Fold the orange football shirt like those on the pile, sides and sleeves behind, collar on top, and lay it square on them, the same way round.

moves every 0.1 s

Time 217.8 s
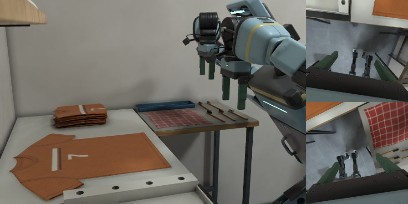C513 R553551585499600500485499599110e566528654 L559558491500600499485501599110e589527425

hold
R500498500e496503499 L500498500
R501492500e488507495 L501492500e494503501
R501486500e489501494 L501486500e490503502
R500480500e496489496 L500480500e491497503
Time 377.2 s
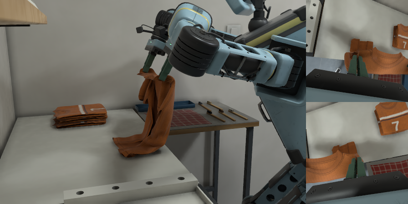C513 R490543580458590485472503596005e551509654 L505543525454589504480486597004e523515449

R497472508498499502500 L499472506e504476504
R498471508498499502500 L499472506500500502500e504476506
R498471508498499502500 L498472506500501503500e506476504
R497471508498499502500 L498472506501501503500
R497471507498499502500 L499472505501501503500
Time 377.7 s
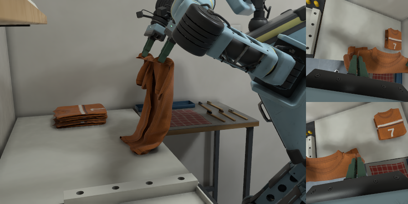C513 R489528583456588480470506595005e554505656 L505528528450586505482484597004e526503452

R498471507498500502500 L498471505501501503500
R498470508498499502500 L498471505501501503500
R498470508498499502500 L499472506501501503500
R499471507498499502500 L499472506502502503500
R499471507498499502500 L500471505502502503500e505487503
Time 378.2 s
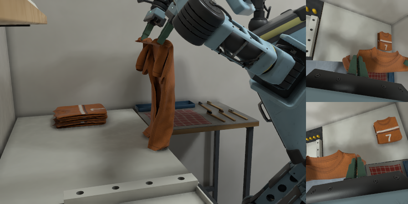C513 R489513586454585476467509594005e556500656 L504513531446583509485480597004e526497455

R499470507498499502500 L500471504502502503500
R500470507498499502500 L501471505502502503500
R501471506498499502500 L501471505502502503500
R501471506498499502500 L501471505502502504500
R501470506497499502500 L501472505503502504500
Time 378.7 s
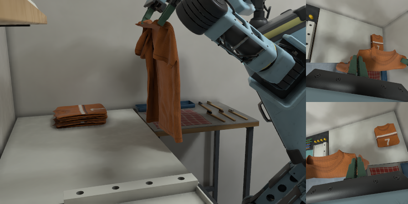C513 R489498589452582471465512593005e558495655 L505498534441580515490475596004e529490458

R501471506497499502500 L502472504503502504500
R501477505 L501477503502502503500
R501483504499500501500 L501483502
R500491503 L500491501501500501500
R500496502
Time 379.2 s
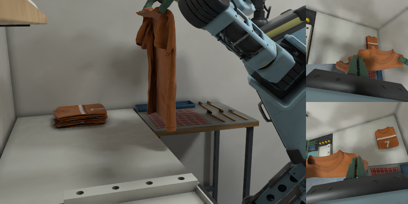C513 R489489591451581468464515592005e559491654 L505489535439577518493472596004e530487461

L500499500
hold
hold
hold
hold
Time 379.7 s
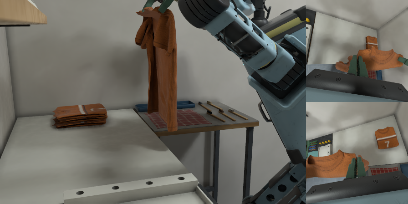C513 R489489591451581468464515592005e559491654 L505489536439577518493472596004e530486461

hold
hold
hold
hold
hold
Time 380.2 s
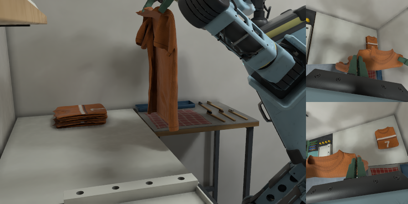C513 R489489591451581468464515592005e559491654 L505489535439577518493472596004e530486461

hold
hold
hold
hold
hold
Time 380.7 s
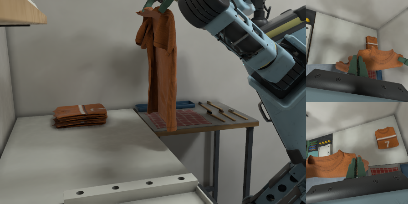C513 R489489591451581468464515592005e559491654 L505489536439577518493472596004e530486461

hold
hold
hold
hold
hold
R499502503 L498501501500501500500
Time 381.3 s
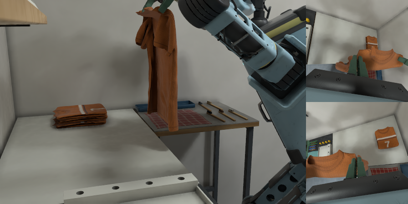C513 R489489591451581468464515592005e559491654 L505489536439577519493472596004e530486461

R497505506 L496503504e500500499
R494509509501501501500 L494505507501501500500
R493511511502501501500 L493505509502501501500
R492513511502501500500 L492507509503502501500
R492513511502501500500 L492507509503502501500
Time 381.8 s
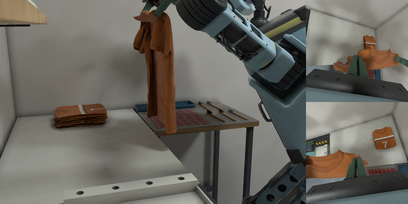C513 R486495595450581470465513593005e559494656 L502492540439576523496468595004e529488461

R492513511502501501500 L492507509503502501500
R492513512502501501500 L493506510503502501500
R493513511502502500500e503503506 L492506509503503501500
R493513510502502500500 L492507508503503501500
R493514509503502501500 L493508506504502501500
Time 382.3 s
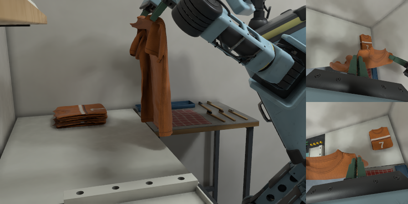C513 R482502600448581474467509594005e560497659 L498495545438573530501463593004e526492461

R493516507 L493509505504502501500
R494516504502501501500 L494510503503502501500
R495517502 L495511500502502501500
R496517500 L497512497
R497516497 L497512495500500500500
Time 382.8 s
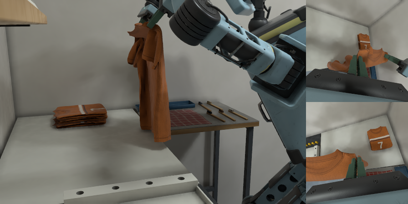C513 R480510600447581476468507594005e559501661 L496502545438571534504459591004e525497459

R498512493 L497509490498499499500
R498507488 L498505485497498499500
R499503485500500500500 L499502482497497499500e506500489
R500501484 L500501481497498499500e507499489
R501500484 L501500481497498499500
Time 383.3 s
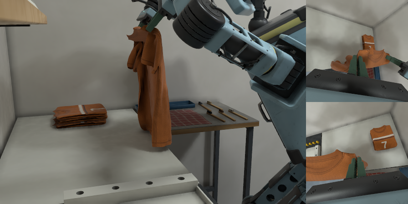C513 R479513593447581475468508594005e556502658 L495504538439574529500464593004e526498454

R500500484 L501500482497497499500
R500501484 L500500482496497499500
R500500484 L500500481495497499500
R500500484 L500500481495496499500
R500500484 L500500481495496499500
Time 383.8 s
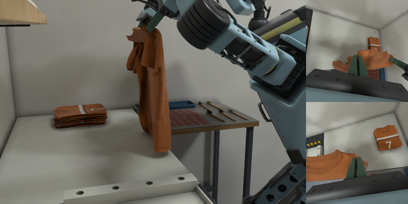C513 R480513584447581475468508594005e554501653 L495504528439576520494470595004e529498450

R500500484 L500501481494496498500
R499500485 L500501482494496498500
R499501487 L500500485495496499500
R499501491 L500499489496497499500
R500500496 L500499493
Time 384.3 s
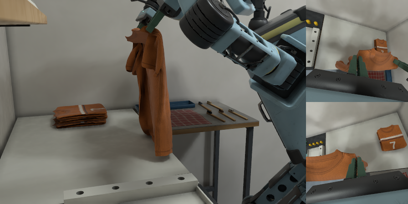C513 R479514576447581475468508594005e551500647 L495504521440579511489478597004e530498448

L499500497
hold
hold
hold
hold
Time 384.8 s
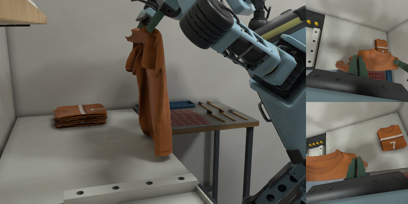C513 R480514576447581475468508594005e551499647 L495504521440579510489479597004e530498448

hold
hold
hold
hold
hold
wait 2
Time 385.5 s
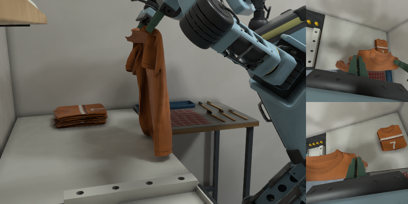C513 R480514576447581475468508594005e551499647 L495504521440579510489479597004e530498448

hold
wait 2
R495500502 L495502499499499500500
R490501501501501500500 L490505498
R484503500 L485509497498498500500e499502500
R481505499501501501500 L482513496497498500500
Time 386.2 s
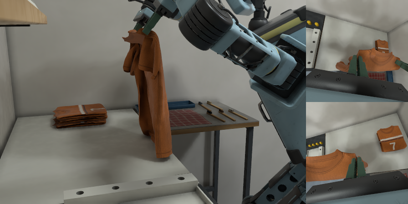C513 R476514576447582476468507595005e550500644 L492507521440579509487480597004e530499448

R480505499501501502500 L481514496
R481505499 L481515496498498501500
R481507499501501502500 L481516496497498501500
R482509499 L481516496497498501500
R482511498501501502500 L482517496497498501500
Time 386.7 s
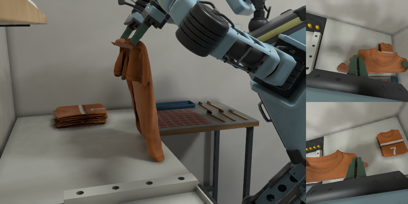C513 R467517574445581477469506595005e547502639 L483514519439579504485483598004e528503449

R483513498501501503500 L483518495497498501500
R483515498 L483518495497498501500
R484516498501501502500 L484518496496498501500
R484517498501501503500 L484519496496498501500
R484517499 L484519496497498502500e498504501
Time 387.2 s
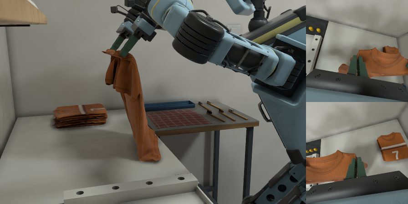C513 R457526572442578478470504595005e544507634 L473524517437578498482489598004e525508449

R483517499500501502500 L483518495497498502500e498505500
R483516497500501503500 L484518495497497501500e497506501
R484516498501501503500 L483519495497497501500
R484516498501501503500 L483518495496498502500
R483516498501501503500 L484518495497498502500
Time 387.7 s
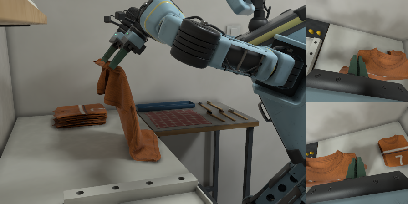C513 R449535571438576479471503596005e541512629 L465534516435576492479493598004e524511450

R483516498501501503500 L484518495497498502500
R483516498 L483518495497498501500
R483516498500501503500 L483518495497498501500
R483516498500501503500 L484519495497498502500
R484516498501501503500 L484519495497498502500
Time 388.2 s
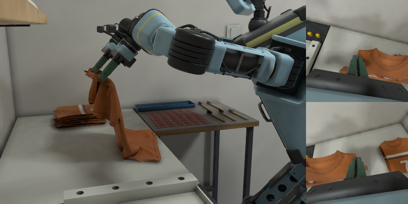C513 R440543569435573479472502596005e539518622 L456543514433573487476496597004e522515451

R484516498501501503500 L484518494497497502500
R484516497 L484518494497497502500
R486513499501501502500 L487515496497498501500
R490509499 L490511496
R495504501500501502500 L495505497
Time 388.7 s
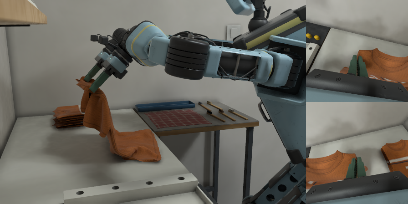C513 R433551567433571480472500596005e538522613 L449551512432571482473499596004e520519454

Le501497500
R499500503
hold
hold
hold
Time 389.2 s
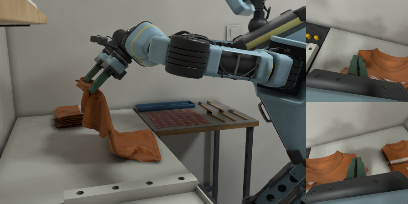C513 R433551567432570480472501596005e538523613 L449551512432571482473499596004e520518454

hold
hold
hold
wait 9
R500499502 L501501499 B501500500
R502499502 L502501499 B502501500
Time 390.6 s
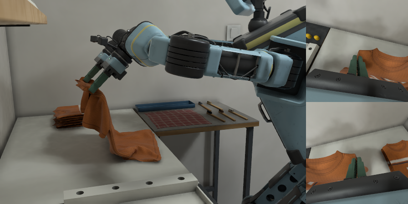C513 R433551567432570480472501596005e538523614 L449551512432571482473499596004e520518454

R503500502 L503501499 B504501500
R504500502 L504501498499499500500 B505501500
R505500503 L505501499 B505502500
R506500504 L506501500 B506502500
R507500503 L507500499 B507502500
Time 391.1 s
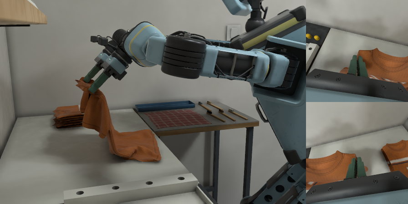C513 R433551567432570480473501596005e536523619 L449551512432571481473499596004e517518453

R508500503 L508501499 B508503500
R509500503 L509501500 B509503500
R510499502501500499500 L510501499 B510503500
R511500503 L511500499 B511504500
R512500504 L512500500 B512504500
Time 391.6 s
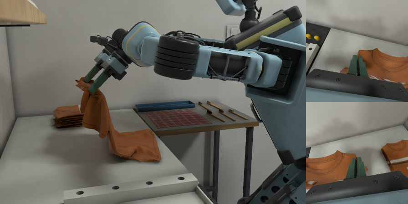C513 R433551567432571480472500596005e531522625 L449551512432571481473500596004e513519451

R512500503 L513501500 B513504500
R513500503 L513501500 B513504500
R514500504 L514501500 B514504500
R515500503 L515500500 B514505500
R515500503 L515501500e502496498 B515505500
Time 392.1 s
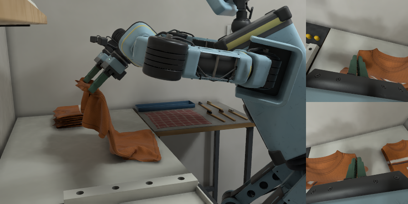C513 R433552567432571480472500596005e525520632 L448551512432571481473500596004e506519449

R515500503 L516501500 B515505500
R516500503 L516501501 B516505500
R517501504 L517502501 B516505500
R517499504 L517501501 B516505500
R517500504 L517500500 B516505500
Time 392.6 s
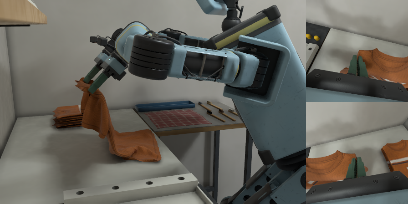C513 R432551567432571481472500596005e518519638 L448551512432571481473500596004e498518447

R517500503 L517500500 B516505500
R516500503 L517501500 B516505500
R516500503500501499500 L517501501 B516506500
R517499504 L517500501e501494500 B517506500
R517499503500500500500e505494510 L517500500e501495499 B516505501
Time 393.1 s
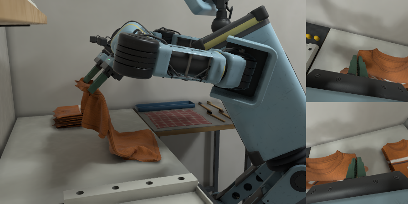C513 R432551567432571480473501596005e511518643 L448551512432570481473499596004e489517446

R516500504 L517501501e500497500 B516505501
R516498503 L516500501 B515505500
R516500503 L516501501 B515505499
R515499503 L515500500 B515504500
R514500503 L515500501 B514504500
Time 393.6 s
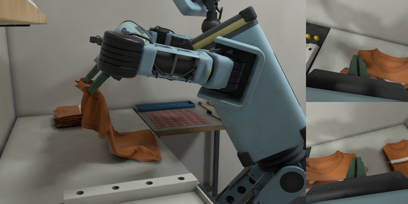C513 R432551567432570480472501596005e505516647 L448551512432570481473500596004e480516446

R513500503 L514500501 B514504500
R513499503 L514500501 B513505500
R513499502 L513500500 B512504500
R512499502 L512501500 B511504500
R511499503 L512500501 B511503500
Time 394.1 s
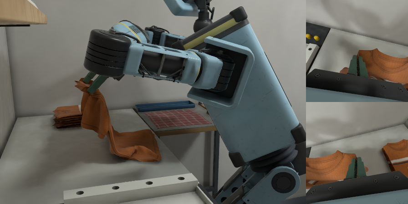C513 R432552567432570480472501596005e499515650 L448551512432570481473500596004e472515447

R510499503 L511500501 B510503500
R509499502 L509500500500500499500 B509503500
R508499502 L508501500 B508503500
R507499502 L508500500 B507502500
R505499502 L507500500 B506502500
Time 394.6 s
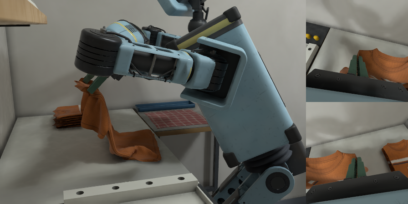C513 R432552567432570480472500596005e495515651 L447551512432571482473499596004e467515447

R505499503 L505500500 B505502500
R504499502 L504500500 B504501500
R502499501 L503500500 B503501500
L502500500
R501500501
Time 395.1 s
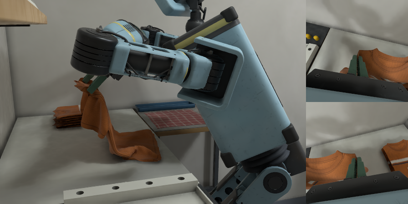C513 R431551567432570480472501596005e494515652 L447551512432571482473499596004e464514448

L501500499
hold
hold
hold
R500500500500500500500 L500500500500500500500
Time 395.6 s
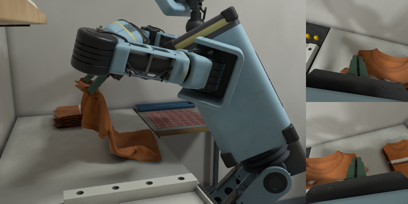C513 R432551567432570480472501596005e494515652 L448551512432571482473499596004e465514448

hold
hold
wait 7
R497503501 L496504498
R494507500501501500500 L491507497499501500500e504499494
R490511499501502500500 L486512496499502500500
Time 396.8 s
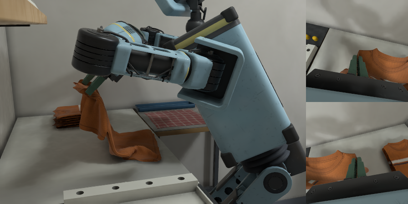C513 R430554566432571480473501596005e493516651 L445553511431571483475499597004e465514447

R487513500501503500500 L482514496500502500500
R486515500500503500500 L481516496500502500500
R486516500500504500500 L480517496499502500500
R486516500 L481517496499502500500
R485516501501503500500 L481517496500502500500
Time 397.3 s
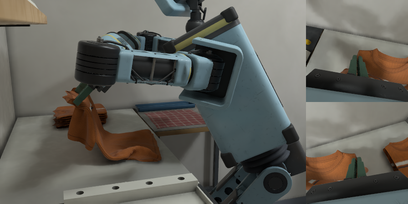C513 R424561566431571483477501597005e490520647 L436561510431571485478500598004e467520442

R485517501501503500500 L481517496500502500500
R485517500501503501500 L481517496499503500500
R484517501501503501500 L481518496
R484516501501503500500 L481518496499502500500e502505497
R484517501501503500500 L481518496
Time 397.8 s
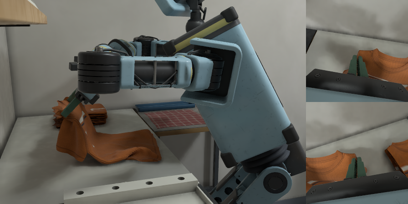C513 R415571565431571487482500598005e488526643 L425570508430571488483500599004e468525439

R484517501 L481517497500501500500
R484517502500502500500 L482518498500501500500
R484517502500502500500 L482518498499501500500
R484518503 L482519499499501500500
R484519503501502501500 L482519499
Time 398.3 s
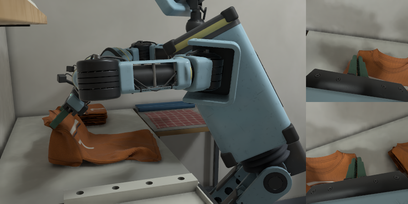C513 R407580566431571489484501599005e486531638 L416580508430571490485500599004e468530439

R483518503 L482519499499501500500
R483518503 L482519500
R483517504 L482519500
R483518503 L482519500e496506505
R482518503501501500500 L482518499e496503505
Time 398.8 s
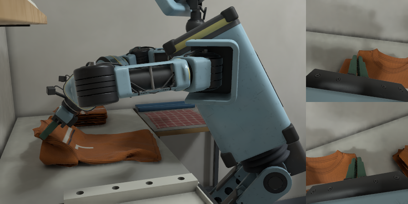C513 R398590566430571489485500599005e484538633 L406589509430571490486500599004e466534442

R482517502 L481518498500501501500
R482517501 L481518497
R481516500 L481518496499500500500
R480516500 L481517496
R480515500 L481517495
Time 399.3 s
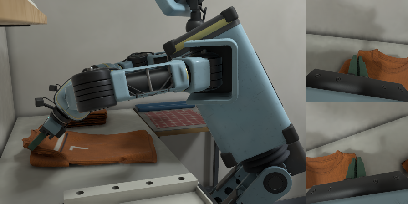C513 R389599565431571489485500599005e483543624 L396598508430571491487500599004e464537445

R480515499 L481517495
R480514499 L481516495
R483511500 L484512496
R487507501501501501500 L488509497e497501506
R493503501
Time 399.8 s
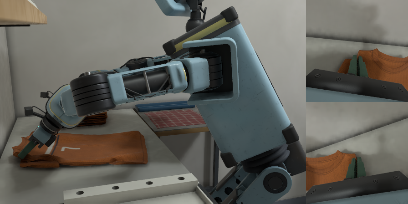C513 R381605564430571490486500599005e482549611 L388605507430571491487500599004e462541449

L498502497
hold
hold
L499500498
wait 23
R498500504500501500510 L500501498499500500510
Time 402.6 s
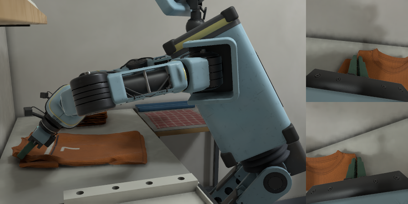C513 R380605564430571490486500599005e483549610 L388605507430571491487500599006e462540449

R498500504500501500511 L500501497499500500512
R499500504 L500502496
R500501503500500500508 L500502497500500500508
R499501503 L500501497
R500501502500500500507 L500501497500500500506
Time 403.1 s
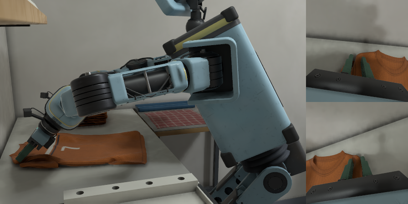C513 R380605566430571490486500599030e483549611 L388605505430571490487500599030e463541448

R500501502 L501501497
R499501504 L501501497
L500501498
R500501502 L500501499
hold
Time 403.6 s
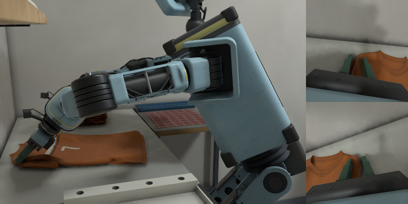C513 R380606567430571490487500599031e483549612 L388606504430571490487500599030e463541447

L500500499500500500503
hold
L500500500
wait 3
R501493499500500501500 L502493499
R503485499500501502503 L503485497500501499500
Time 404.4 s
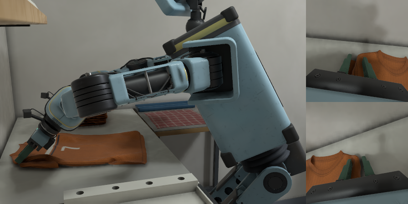C513 R380605567430571490486500599031e483549612 L389605504430571490487500599033e464540447

R508476499 L503478497
R512470498500501498500 L502477499501501498503
R516470498501501492500 L501480500501501497500e501486497
R521474498502501487500 L500483500500500497500
R528479499502500486500 L500486501500500497500
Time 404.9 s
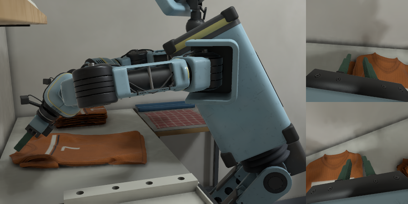C513 R386592566434575492488500599034e482539619 L389595503432573492488500599036e465534444

R533481500502500486503 L499489502500500497500
R536484501502500486500 L499491502500500497500
R536484500501500486504 L499492503500500497503
R537485500501500487500 L499493502
R537486500502500488505 L499493502501500498500
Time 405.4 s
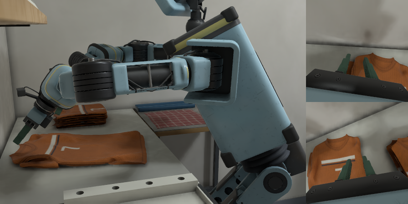C513 R406581566457590495488500599034e482529626 L389589504437577492488500599039e464532445

R537486500502501488500 L499494502501500498500
R537486500501501488504 L499494502500500498500
R538486500501500489500 L499495503500500498500
R538486501501500489500 L498494503500500498503
R537486500501500489500 L499494502
